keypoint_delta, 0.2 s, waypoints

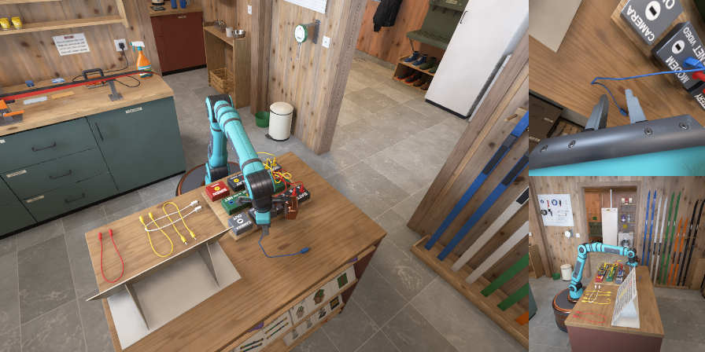R 44 846 642, 14 99 0, 2 0 100, 30. Base. Camera 979, 3 67 74, 100 -4 0

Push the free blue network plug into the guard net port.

R513498499492501498502501498 B500500500
